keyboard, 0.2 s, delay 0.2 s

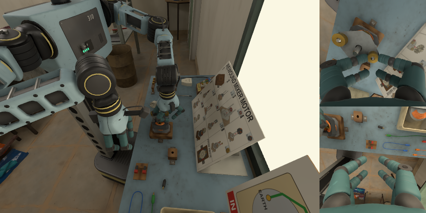R -134 368 241, 0 100 -1, 2 -1 -100, 24, tips 19 -20 131, 19 20 131, -19 21 131, -19 -20 131. L 2 494 426, 0 100 0, 91 0 41, 15, tips 18 16 110, 19 -15 110, -19 -14 109, -19 14 109. Base. Camera 619, -5 70 71, 100 7 0

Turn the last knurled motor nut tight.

R> x1 L> d2 r7 w1 q7 x6 index 0 0 -1
